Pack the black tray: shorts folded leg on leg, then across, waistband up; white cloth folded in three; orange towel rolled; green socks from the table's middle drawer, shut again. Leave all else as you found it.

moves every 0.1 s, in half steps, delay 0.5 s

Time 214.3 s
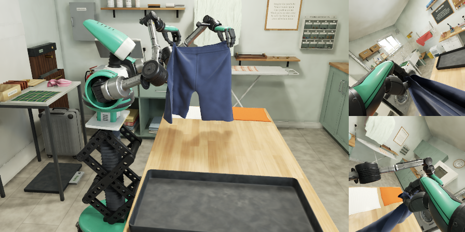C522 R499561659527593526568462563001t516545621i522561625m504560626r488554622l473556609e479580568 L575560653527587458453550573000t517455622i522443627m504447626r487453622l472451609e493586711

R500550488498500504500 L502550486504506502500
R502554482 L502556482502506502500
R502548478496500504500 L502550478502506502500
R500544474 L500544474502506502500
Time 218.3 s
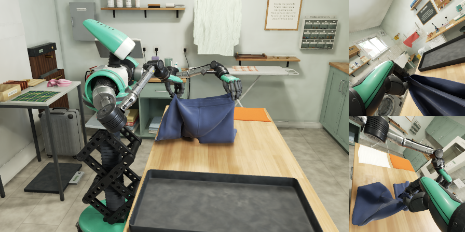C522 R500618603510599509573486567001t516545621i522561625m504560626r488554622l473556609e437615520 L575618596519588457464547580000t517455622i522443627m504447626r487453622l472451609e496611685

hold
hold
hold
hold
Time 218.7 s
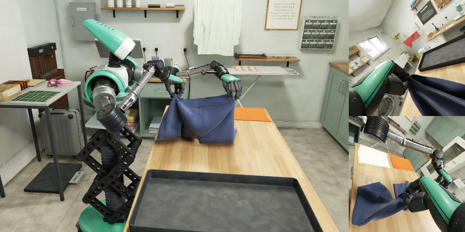C522 R500618603510599509573486567001t516545621i522561625m504560626r488554622l473556609e438615521 L575618596519588457464547580000t517455622i522443627m504447626r487453622l472451609e496611686

R500498502 L500498502
R500498504 L500498504 B500499500
R500500506 L502498506 B500497500
R500500508 L502500508 B500495500
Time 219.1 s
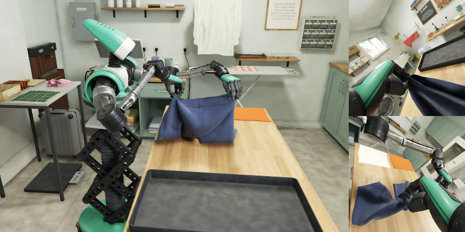C522 R500618603510599509573486567001t516545621i522561625m504560626r488554622l473556609e438615521 L575618596519588457464547580000t517455622i522443627m504447626r487453622l472451609e496611686

R500500510 L500500510 B499494500
R502498514 L500498514 B499493500
R502498518 L502498518 B499492500
R502498520 L504498520 B500491500
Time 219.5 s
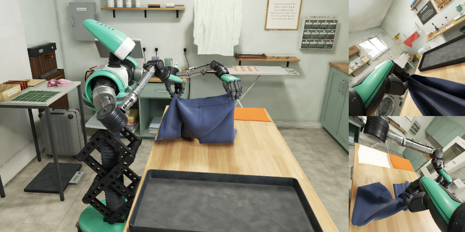C522 R500618603510599509573486567001t516545621i522561625m504560626r488554622l473556609e438616520 L575618597519588457464547580000t517455622i522443627m504447626r487453622l472451609e496611685

R502500522 L504500522 B500490499
R504500524 L504498524 B500488499
R504500524 L504500526 B499487500
R504498526 L502498526 B499486500
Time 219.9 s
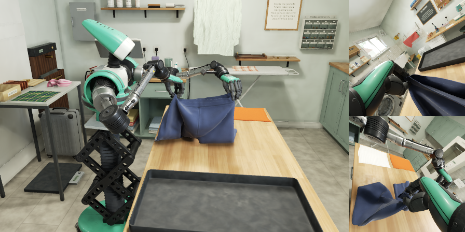C522 R500618603510599509573486567001t516545621i522561625m504560626r488554622l473556609e441616519 L575618596520588457464547580000t517455622i522443627m504447626r487453622l472451609e496612685

R502498530 L504498530 B499485499
R504498532 L506498532 B499484499
R504500532 L506500532 B499484500
R504498534 L504500534500498500500 B499484500
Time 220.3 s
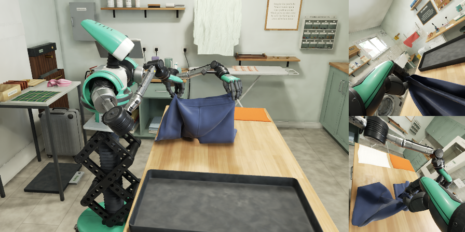C522 R500618603510599509573486567001t516545621i522561625m504560626r488554622l473556609e445617518 L576618597519588457464547580000t517455622i522443627m504447626r487453622l472451609e496613684

R504498536500498500500 L504498536 B499483500
R504498536 L506498536 B499482499
R504498536 L506498536e502498524 B499482499
R504500534 L506500534 B498482500
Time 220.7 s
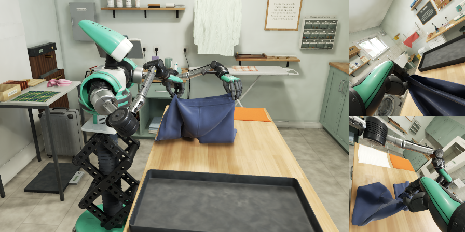C522 R500618603510599509573486567001t516545621i522561625m504560626r488554622l473556609e452618515 L575618596520588457464547581000t517455622i522443627m504447626r487453622l472451609e495615682

R506500536 L506498538 B498482500
R504498538498500500500 L504498538 B499482500
R504498538 L504498538 B499482499
R506500536 L506500536 B499482499
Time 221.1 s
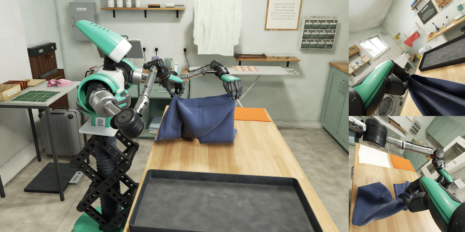C522 R500618603510599510573486567001t516545621i522561625m504560626r488554622l473556609e458618513 L575618596520588457463547580000t517455622i522443627m504447626r487453622l472451609e494616680

R506500534 L506500534 B499483499
R502498532 L504498534 B499483500
R504498534 L504498534 B499483500
R504498532 L504498534 B499484500
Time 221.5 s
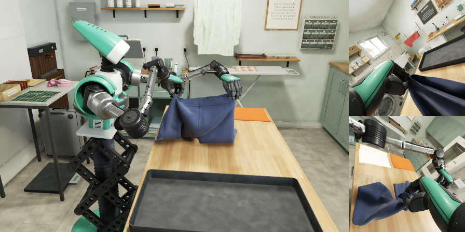C522 R500618603510599509573487567001t516545621i522561625m504560626r488554622l473556609e463618512 L575618596520588457463547580000t517455622i522443627m504447626r487453622l472451609e492617677

R504498530 L504498530 B499485499
R504500530 L506500530 B499486499
R502498528e514490518 L504498528 B499487500
R502500524 L504500524 B499488500
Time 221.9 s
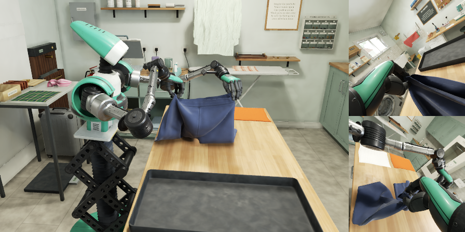C522 R500618603510599509573487567001t516545621i522561625m504560626r488554622l473556609e466617510 L575618596520588457463547580000t517455622i522443627m504447626r487453622l472451609e491618674

R502498524 L502500524 B499488500
R502498520 L502498520 B500490500
R502498516 L502498518 B500491500
R502500516 L504498516 B500492499
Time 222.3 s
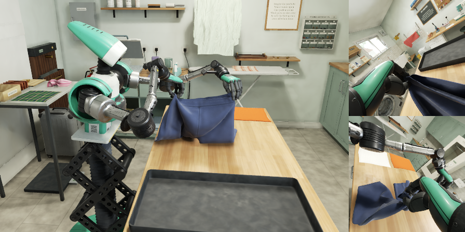C522 R500618603510599509573487567001t516545621i522561625m504560626r488554622l473556609e469616509 L575618596520588457464547580000t517455622i522443627m504447626r487453622l472451609e490618670

R502500514 L502500516 B499493500
R500498510 L500498510 B499495500
R498498508 L498498508 B500497500
R498498506 B500498500
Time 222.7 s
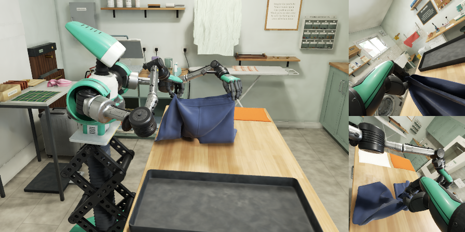C522 R500618603510599509573487567001t516545621i522561625m504560626r488554622l473556609e470615508 L575618596520588457464547580000t517455622i522443627m504447626r487453622l472451609e489618668

hold
L502500502
hold
hold
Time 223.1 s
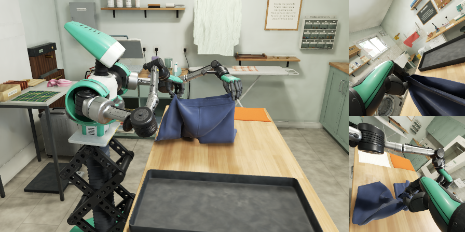C522 R500618602510599509573486567001t516545621i522561625m504560626r488554622l473556609e471614508 L575618596520588457464547580000t517455622i522443627m504447626r487453622l472451609e488618667

hold
hold
hold
hold
hold
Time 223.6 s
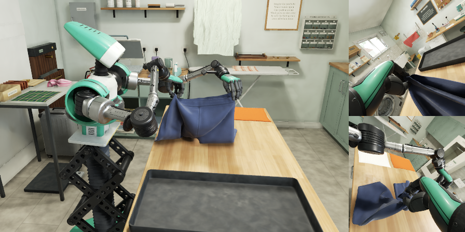C522 R500618603510599509573486567001t516545621i522561625m504560626r488554622l473556609e471614508 L575618596520588457464547580000t517455622i522443627m504447626r487453622l472451609e488618666

hold
hold
R498500498 L500500498
R496508490 L500508490500498500500
R494518478500498500500 L498518476500496500500
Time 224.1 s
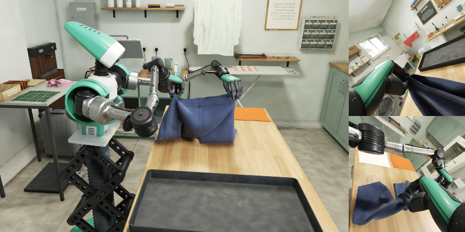C522 R500618603510599509573486567001t516545621i522561625m504560626r488554622l473556609e471614508 L575618596520588457464547580000t517455622i522443627m504447626r487453622l472451609e488618666

R492530464498496502500 L498530462502494500500
R490538454498496502500 L498538452502492500500
R490542450498496502500 L498542448502490502500
R490544450498496502500 L498544448502490502500
R488542452498494504500 L498540448502490500500i497524490
R488544452498494504500 L498544448502490500500
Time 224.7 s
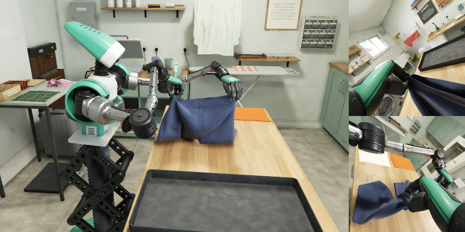C522 R499620600510599509573487567001t516545621i522561625m504560626r488554622l473556609e468617503 L575621593520588458462547580000t517455622i522443627m504447626r487453622l472451609e488620665

R490544450498496502500 L498542448500490500500
R490544450498496502500 L498544450500492500500t502475487m501510495
R490544450496496502500 L498544450502492500500
R490544452496494504500 L498544450502490500500
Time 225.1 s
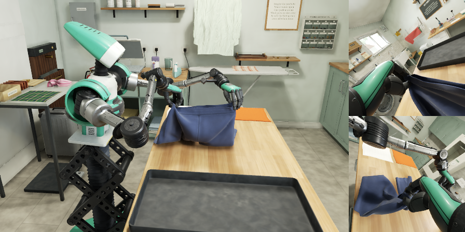C522 R497629590508599508571489570001t516545621i522561625m504560626r488554622l473556609e459622493 L575629583522589461456545578000t517455622i522443627m504447626r487453622l472451609e488624661

R490544452 L496544450502490500500
R490546452498496502500 L496544452502490500500
R490546452498494502500 L496544452502490500500
R490546452498494504500i499481493 L496544450500490500500e496504466
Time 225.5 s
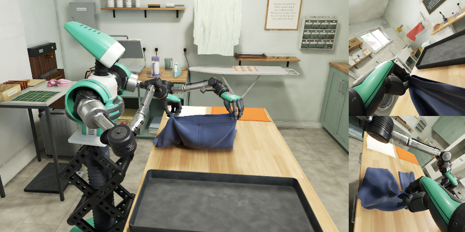C522 R495638580506600507569491572001t516545621i521561625m504560626r488554622l473556609e448625484 L575639573523590463452544576000t518455622i523443627m504448626r487453622l472451609e488627656

R490546452498494504500 L496546450500490500500e496504464
R490546454496494502500r500499500 L498544452500490500500
R490548454496494502500 L496546452500492500500
R490546454498494504500 L496546452500492500500e492498454
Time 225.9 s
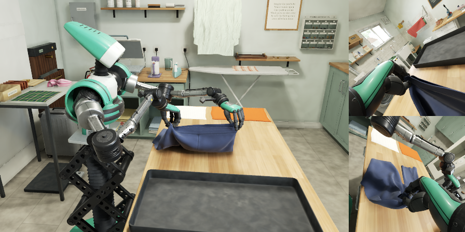C522 R494648570505600505566493575001t516545622i521561625m504559626r488554622l473556609e436625477 L575648563525591466446542573000t518455622i524443627m505448626r487453622l472451609e487629649

R490548452498494504500 L496548452502490498500e494488454
R490548452496494504500 L496546452502490498500e494482450
R488550454 L496546452500490500500e488482440
R490548456498494504500 L498544456500490500500e482482430
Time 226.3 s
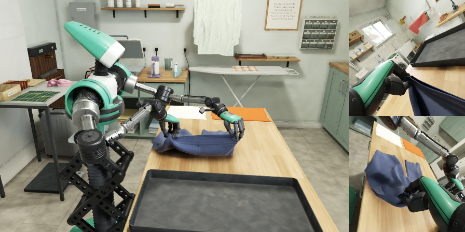C522 R492657560503600503563495577001t517545622i522561626m504559625r488554622l473556609e425622473 L574657553526591468441542569000t518455622i524443627m505448626r487453622l472451609e486630641

R492538464 L500536464500492500500e478484430
R492528474498496502500 L500526476500494498500e480488440
R494516488 L502512488500496498500e484494464
Le492496484
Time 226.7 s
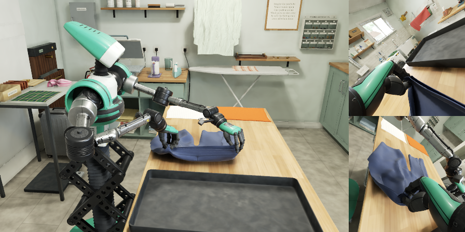C522 R491665552501600501561498580001t517545622i522562626m504559625r488553622l473556609e419619471 L573666544528591470438541567000t518455622i524444627m505448626r487453622l472451609e485629634

hold
hold
hold
hold
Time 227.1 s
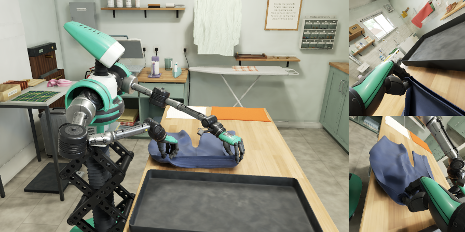C522 R490674544501600500558500581001t517545622i522562626m504559625r488553622l473556609e413616470 L572674536529591472434541563000t517455622i524444627m505448626r487453622l472451609e480625620

L506508500500498500500e476486452
L504514500e468482438
Le478488460
L500504502502498500500
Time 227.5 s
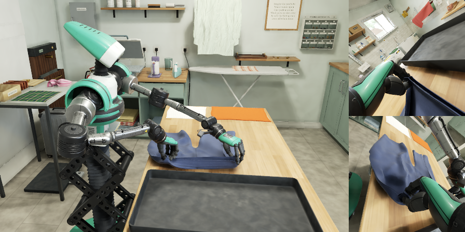C522 R490674544501600500558500581001t517545622i522562626m504559625r488553622l473556609e413616470 L572674536530591472434541563000t517455622i524444627m505448626r487453622l472451609e480625619

hold
hold
hold
hold
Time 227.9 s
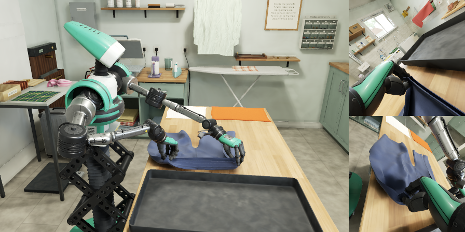C522 R490674544501600500558500581000t517545622i522562626m504559625r488553622l473556609e413616470 L573676535530591472434541563000t517455622i524444627m505448626r487453622l472451609e476623612

L502500502t501481491i496518493m500505496r500496501l499497500e504504508
Lt499501499i498498499m499492499r499486501l498486501
Lt498521502i499486499m499481499r500477501l499478501
Lt498525502i499483498r500478499l501479500
Lt498525501i499484498m500486500r501486499
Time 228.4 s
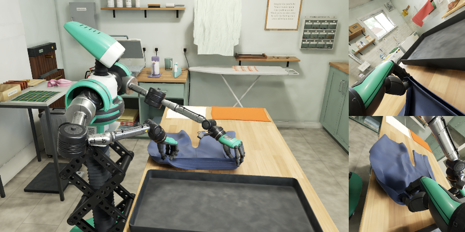C522 R490674544501600500558500581000t517545622i522562626m504559625r488553622l473556609e413616470 L573676536530591472433541562000t517455622i524444627m505448626r487453622l472451609e476623611

Lt499511500i499492499m500493500r501493499l502493499
Lt500503500i500498500m500497500
L500498500r500499500
L504480502500498500500e518504530
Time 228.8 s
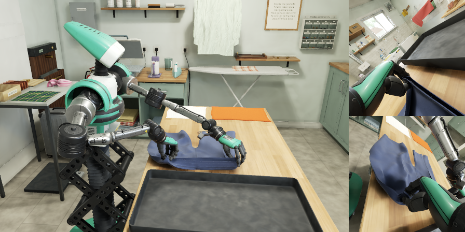C522 R489674544500600500558500581000t517545622i522561626m504559625r488553622l473556609e413616470 L573676536530591473433541562015t516466623i522437626m504435625r487435623l470434611e476624612

L504468508500496502500t500499500e536502560
L502462516502494504500e540494568
L502462528502490506500e536486566
L502460538502486506500
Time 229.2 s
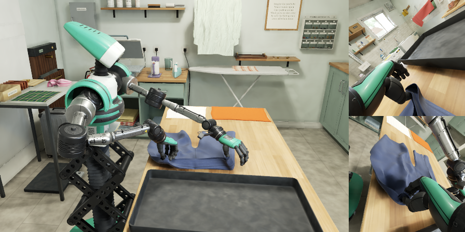C522 R489674544500600500558500581000t517545622i522561626m504559625r488553622l473556609e414616470 L573676536530591473433541562041t515482624i521425625m504426625r488425622l473424610e476624612

L498470552504482504500
L490482562502482504500
L486492572502482506500
L481494580502484506500
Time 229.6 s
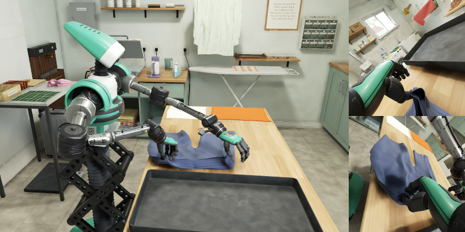C522 R489674544500600500558500581000t517545622i522561626m504559625r488553622l473556609e414616470 L573671538529592474431539561040t515481624i521426625m504426625r488425622l473424609e483623624

L475494586502484506500
L473496592502484506500
L471496596502482506500
L471496598502482506500
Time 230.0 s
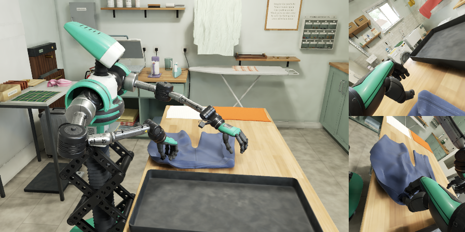C522 R489674544500600500558500581000t517545622i522561626m504559625r488553622l473556609e414616470 L573666549530593480423536552040t515481624i521426625m504426625r488425622l473424609e488621641

L471498600502484506500
L473500600504484508500
L475500600504484508500e478492576
L479498596502482508500e476490568
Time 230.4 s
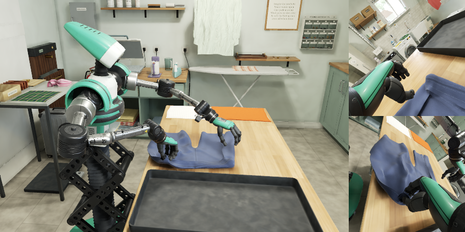C522 R489674544500600500558500581000t517545622i522561626m504559625r488553622l473556609e414616470 L568665567529595485416533543040t515481624i521426625m504426625r488425622l473424609e488622660

L485500592502480508500e476490560
L491504590504480510500
L495512588504478512500
L497518584502478512500
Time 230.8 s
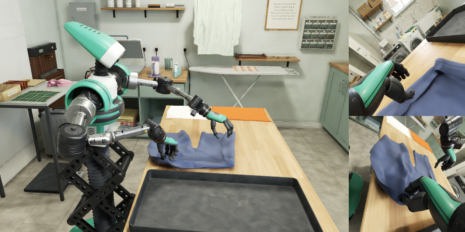C522 R489674544500600500558500581000t517545622i522561626m504559625r488553622l473556609e414616470 L562664587527596489410529533040t515481624i521426625m504426625r488425622l473424609e484622677

L500518566502482510500
L500512546502486508500
L500506522
hold
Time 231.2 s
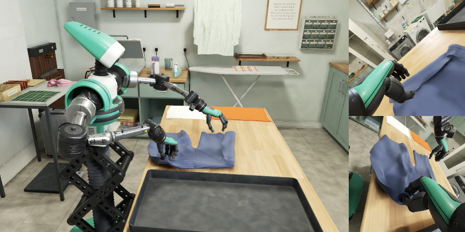C522 R489674544500600500558500581000t517545622i522561626m504559625r488553622l473556609e414616470 L559665606523597495405524521040t515481624i521426625m504426625r488425622l473424609e479621688

hold
hold
hold
R500498504 B500498500
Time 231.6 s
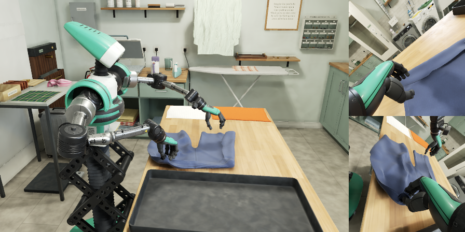C522 R489674544500600500558500581000t517545622i522561626m504559625r488553622l473556609e414616470 L558668619518598498402518509040t515481624i521426625m504426625r488425622l473424609e477622692

R500498508 B500496500
R500500512 B500493500
R500500516 B500491500
R502500522 B500489500
R502500526 B500487500
